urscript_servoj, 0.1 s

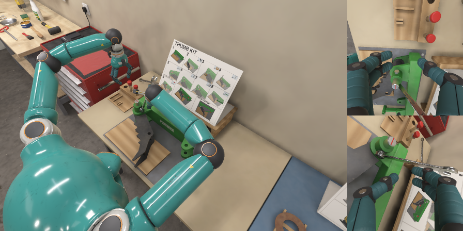R joints 108 36 -71 97 80 -54 54, 495 153 236, 37 60 -71, 66 37 66, 24, tips 0 -21 145, 12 20 147, -12 20 146. L joints 108 80 -80 83 -73 99 28, 496 366 234, 0 0 -100, 100 -1 0, 45, tips 0 32 145, 12 -31 147, -12 -31 147. Torso joints 473. Base. Camera 60 -404 900, 48 44 -75, 68 -73 0
servoj([1.8878, 0.6369, -1.2369, 1.6960, 1.3891, -0.9443, 0.9482]) # right
rq_move(207) # right
set_thumb([0.000, -0.021, 0.145]) # right
set_index([0.012, 0.020, 0.147]) # right
set_middle([-0.012, 0.020, 0.146]) # right
servoj([1.8783, 1.3915, -1.3966, 1.4542, -1.2727, 1.7347, 0.4804]) # left
rq_move(163) # left
set_thumb([0.000, 0.032, 0.145]) # left
set_index([0.012, -0.031, 0.147]) # left
set_middle([-0.012, -0.031, 0.147]) # left
set_torso([0.473])
set_base([0.000, 0.000, 0.0000])

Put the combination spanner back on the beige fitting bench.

servoj([2.0036, 0.5456, -1.3144, 1.6111, 1.4214, -1.0523, 0.7513]) # right
rq_move(208) # right
set_thumb([0.000, -0.020, 0.145]) # right
set_index([0.012, 0.020, 0.146]) # right
servoj([1.8740, 1.3900, -1.3982, 1.4537, -1.2724, 1.7316, 0.4794]) # left
